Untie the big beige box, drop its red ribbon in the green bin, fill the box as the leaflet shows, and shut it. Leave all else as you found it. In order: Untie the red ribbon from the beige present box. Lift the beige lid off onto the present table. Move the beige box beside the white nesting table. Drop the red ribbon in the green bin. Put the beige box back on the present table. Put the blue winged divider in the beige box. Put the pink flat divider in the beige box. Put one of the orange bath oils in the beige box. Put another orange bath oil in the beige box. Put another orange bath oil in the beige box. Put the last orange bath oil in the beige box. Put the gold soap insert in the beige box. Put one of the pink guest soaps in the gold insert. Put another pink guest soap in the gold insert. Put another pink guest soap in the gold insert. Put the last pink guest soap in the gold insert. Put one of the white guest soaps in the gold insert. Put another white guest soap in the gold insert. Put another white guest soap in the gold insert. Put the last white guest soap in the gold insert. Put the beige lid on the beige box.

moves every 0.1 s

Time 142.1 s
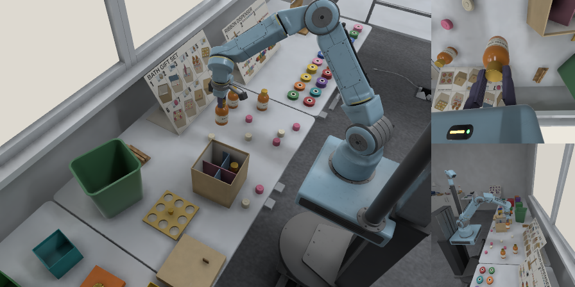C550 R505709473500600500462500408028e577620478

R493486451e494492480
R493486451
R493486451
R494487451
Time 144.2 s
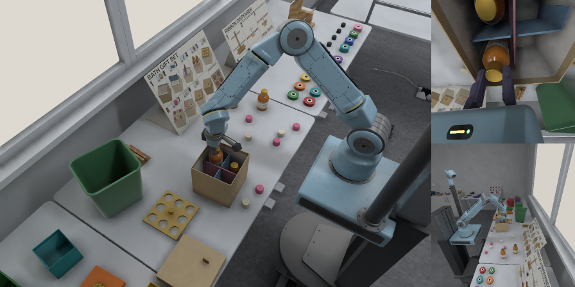C550 R500735438500600500462500408028e557629464

R501535500
R500524499
R500516500
R500510501
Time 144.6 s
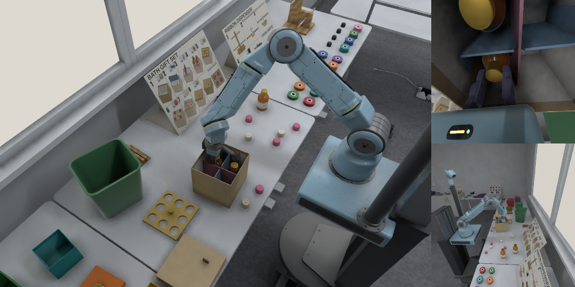C550 R500745438500600500462500408028e551636464

hold
R500501499
hold
hold
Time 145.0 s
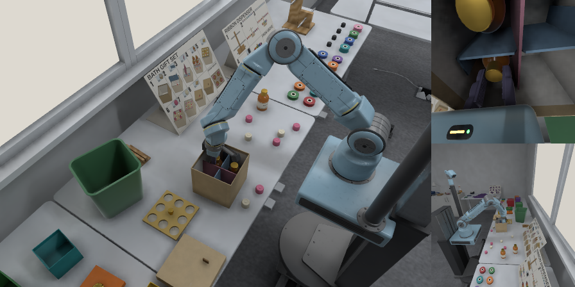C550 R500746437500600500462500408028e551636464

R500500500500500500510
R500500500500500500508
hold
hold
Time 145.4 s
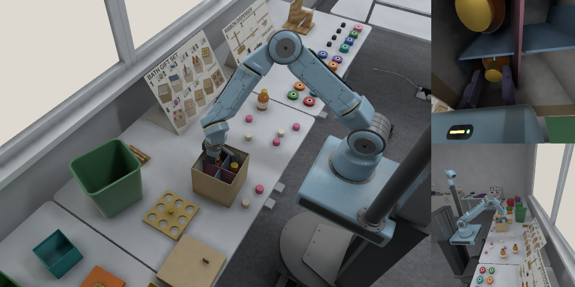C550 R500746437500600500462500408036e551636464

R500498500
R500493499
R500484498
R500470498
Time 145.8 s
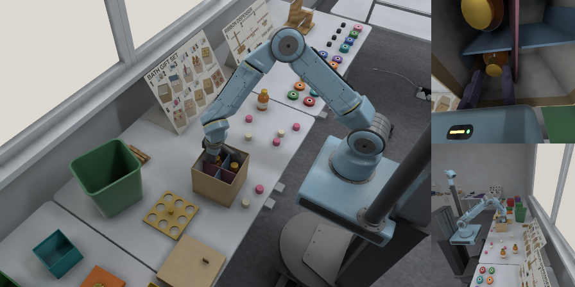C550 R500741437500600500462500408036e552634464

R500458500
R501451504e524477503
R502451511500500500505
R505463526
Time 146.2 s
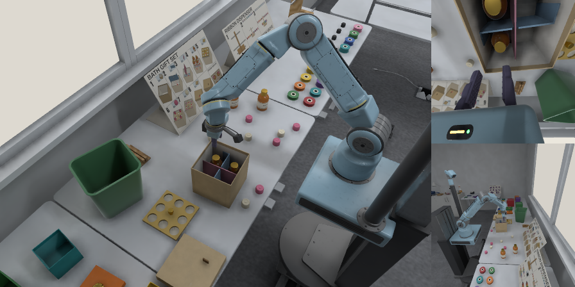C550 R500723439500600500462500408038e562624464

R508477540
R510492549
R510502553
R510507552e514505527
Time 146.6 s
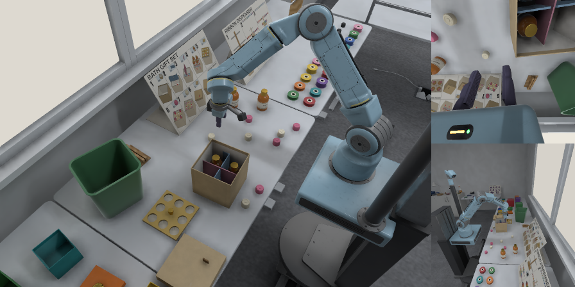C550 R504717459500600500462500408041e571621472

R510508552
R511507552
R511507552
R510507552
